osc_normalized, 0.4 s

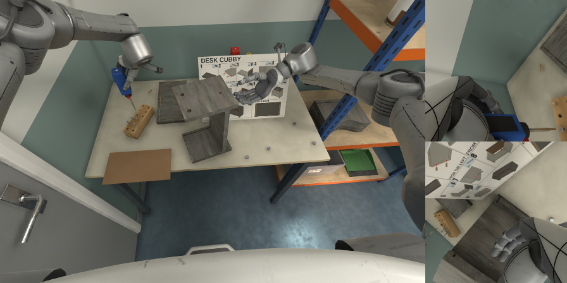R 675 -155 1083, -25 96 9, 0 9 -100, 44, tips 14 20 134, 25 80 135, 6 81 135, -11 81 131. L 805 293 1033, -14 52 -84, -97 -24 1, 35, tips 14 -22 134, 26 -73 136, 7 -74 135, -12 -74 131. Base. Head -5 56. Camera 130 -7 1570, 55 -5 -83, -9 -100 0

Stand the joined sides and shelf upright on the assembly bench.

[0.000, 0.000, 0.000, 0.000, 0.000, 0.000, 0.15, 0.000, 0.000, 0.000, 0.000, 0.000, 0.000, 0.000, 0.000, 0.000, 0.000, 0.000, 0.000, 0.003, 0.006, -0.001, 0.000, 0.000, 0.000, 0.61, 0.000, 0.000, 0.000, 0.000, 0.000, 0.000, 0.000, 0.000, 0.000, 0.005, 0.006, -0.001, 0.000, 0.000, 0.000, 0.000, 0.000]
